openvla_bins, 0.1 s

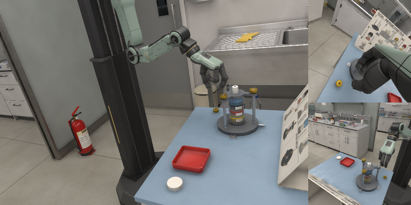R 264 -77 1078, 19 89 41, 81 9 -57, 36, tips 20 29 149, 31 84 150, 8 84 150, -14 48 79. Base. Camera 562, -19 -90 -40

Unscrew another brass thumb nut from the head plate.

127 124 123 130 142 134 80 128 128 128 128 128 128 128 128 128 128 128 128 128 128 128
